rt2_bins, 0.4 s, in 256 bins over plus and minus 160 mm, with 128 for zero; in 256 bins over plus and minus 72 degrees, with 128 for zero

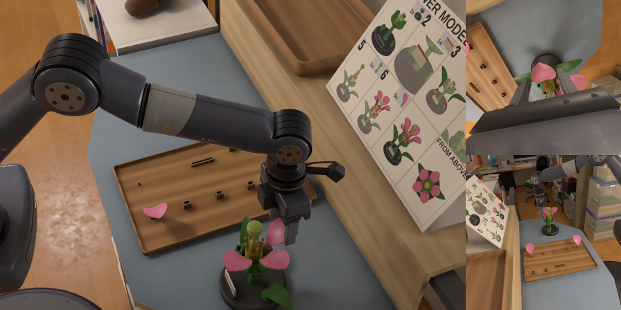R 652 -129 176, 1 -1 -100, 20 -98 1, 56. Base. Camera 459 -800 1098, 10 68 -73, 99 -15 0

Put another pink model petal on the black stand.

0 114 138 170 129 128 114 112 128 128 128
